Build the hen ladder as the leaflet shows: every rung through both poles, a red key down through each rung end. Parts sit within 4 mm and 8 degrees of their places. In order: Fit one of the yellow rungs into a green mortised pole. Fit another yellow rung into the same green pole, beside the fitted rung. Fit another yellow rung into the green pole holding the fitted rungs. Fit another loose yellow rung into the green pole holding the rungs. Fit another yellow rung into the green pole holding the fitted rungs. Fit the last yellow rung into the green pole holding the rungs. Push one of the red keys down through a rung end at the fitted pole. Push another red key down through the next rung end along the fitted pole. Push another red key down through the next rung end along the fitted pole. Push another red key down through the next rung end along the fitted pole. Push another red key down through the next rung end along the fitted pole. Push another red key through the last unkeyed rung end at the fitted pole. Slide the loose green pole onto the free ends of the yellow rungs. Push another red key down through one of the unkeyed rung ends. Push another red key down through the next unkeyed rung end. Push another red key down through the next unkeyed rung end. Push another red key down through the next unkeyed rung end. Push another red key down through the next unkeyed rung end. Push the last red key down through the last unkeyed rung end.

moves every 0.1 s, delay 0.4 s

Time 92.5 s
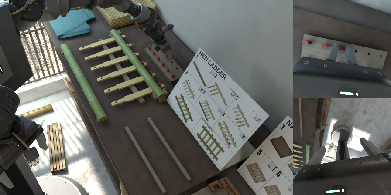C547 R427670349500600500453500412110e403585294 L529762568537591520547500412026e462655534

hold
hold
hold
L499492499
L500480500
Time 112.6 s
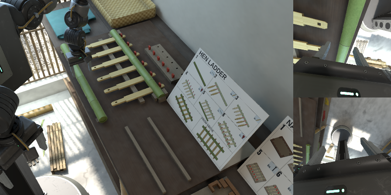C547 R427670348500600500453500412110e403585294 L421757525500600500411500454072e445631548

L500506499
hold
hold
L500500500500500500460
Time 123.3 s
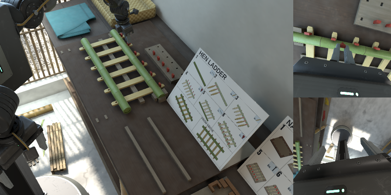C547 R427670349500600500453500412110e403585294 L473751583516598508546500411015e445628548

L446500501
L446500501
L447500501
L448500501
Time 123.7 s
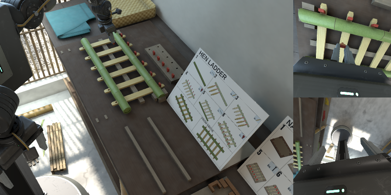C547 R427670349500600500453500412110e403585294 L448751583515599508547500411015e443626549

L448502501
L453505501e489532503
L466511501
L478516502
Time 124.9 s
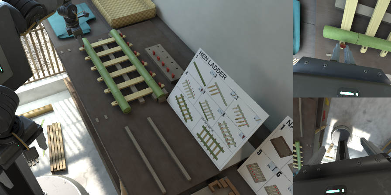C547 R427670348500600500453500412110e403585294 L412756584515599508547500411015e437646551

L499508499
L500509499
L500512500
L500515500
L500511500
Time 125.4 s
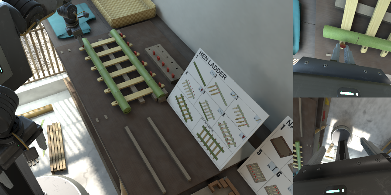C547 R427670349500600500453500412110e403585294 L411757584515599508547500411015e437648551

L500504500
hold
hold
L500500500500500500511
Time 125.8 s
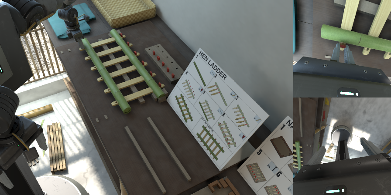C547 R427670348500600500453500412110e403585294 L412763584515599508546500411015e435652550

hold
hold
hold
hold
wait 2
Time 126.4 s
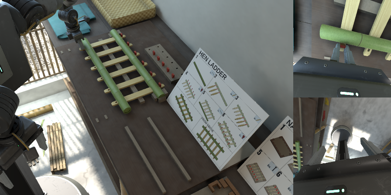C547 R427670348500600500453500412110e403585294 L412763584515598508546500411015e435651550

hold
L500494500
L500483500
L508477499
L524481496
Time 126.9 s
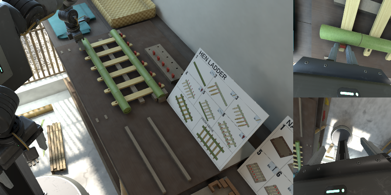C547 R427670349500600500453500412110e403585294 L412763584515599508546500411026e435652550

L540490494
L552496492
L557500492
L558500492
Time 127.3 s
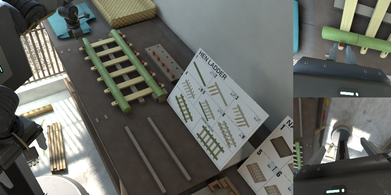C547 R427670349500600500453500412110e403585294 L415756583515598508546500411026e439644550

L557500492
L557500492
L558501492
L558501492
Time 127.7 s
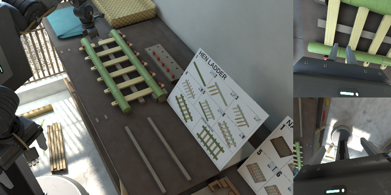C547 R427670349500600500453500412110e403585294 L438755580515598508546500411026e444632549

L558500492
L558500492
L556501492
L556501492
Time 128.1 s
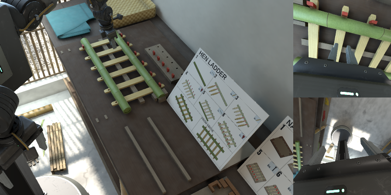C547 R427670348500600500453500412110e403585294 L459755578515599508546500411026e446629548

L556501492
L556501492
L549501493
L538500495
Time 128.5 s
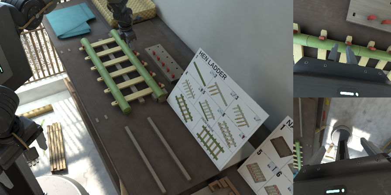C547 R427670349500600500453500412110e403585294 L485756575515599508546500411026e448633547

L524500497
hold
L502499499
hold
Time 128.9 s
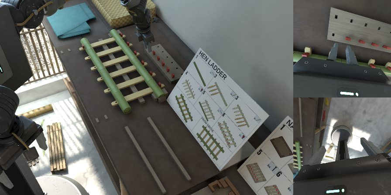C547 R427670349500600500453500412110e403585294 L506756572515599508546500411026e452646543

hold
L499508500
L499516500
L499518499
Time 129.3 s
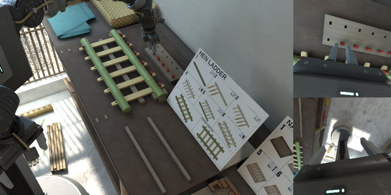C547 R427670349500600500453500412110e403585294 L508756571515599508546500411026e454649541

L500513500
hold
L500502500
hold
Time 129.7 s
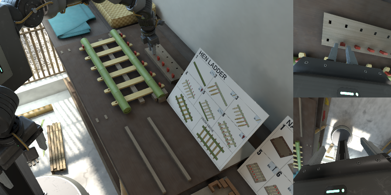C547 R427670349500600500453500412110e403585294 L508761571515599508546500411026e455653540

L500500500500500500474
hold
hold
hold
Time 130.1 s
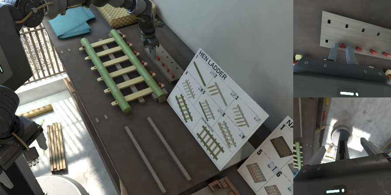C547 R427670348500600500453500412110e403585294 L508762572515599508546500411026e455655539

hold
hold
hold
hold
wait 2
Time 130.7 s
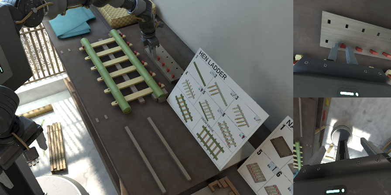C547 R427670349500600500453500412110e403585294 L508763572515599508546500411016e455655539

L500492500
L500480500
L496472500
L490472499
L478479498
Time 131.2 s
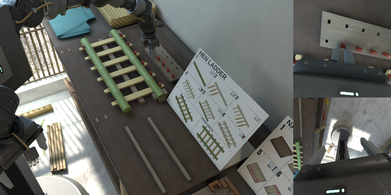C547 R427670349500600500453500412110e403585294 L508762571515599508546500411015e455654539

L461489497
L448498496
L442500495e489467507
L442500495
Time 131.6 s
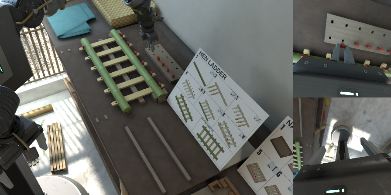C547 R427670348500600500453500412110e403585294 L504751571515598509546501411015e451640544

L443499495
L443500495
L443500495
L443500496
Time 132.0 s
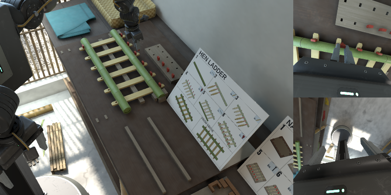C547 R427670349500600500453500412110e403585294 L482751569515598508546500411015e447626547

L443500496
L444500495
L443500495
L444501495
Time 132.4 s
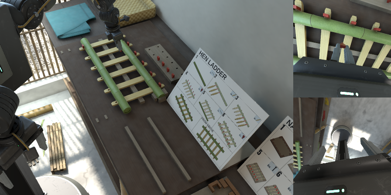C547 R427670348500600500453500412110e403585294 L459751567515598508547500412015e445620548

L445502496
L455507497
L471515499
L487516500
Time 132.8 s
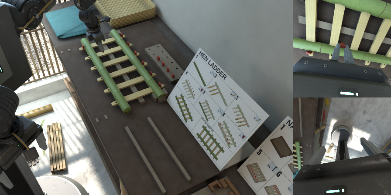C547 R427670348500600500453500412110e403585294 L436751565515599508547500412015e444623548

L495509500
hold
L500500499
hold
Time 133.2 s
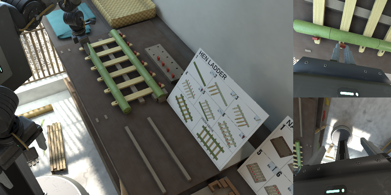C547 R427670349500600500453500412110e403585294 L422755564515599508546500411015e443634549

hold
hold
L501501500
hold
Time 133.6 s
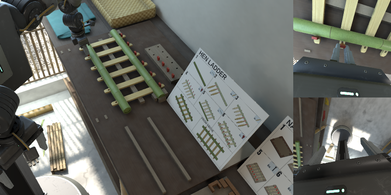C547 R427670348500600500453500412110e403585294 L422756564515599508546500411015e443634549

L501500500
L500499500
hold
hold
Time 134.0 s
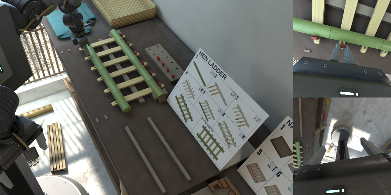C547 R427670349500600500453500412110e403585294 L422756564515599508546500411015e443634549

L499502500
L499505500
L500508500
L500510500
L500513500
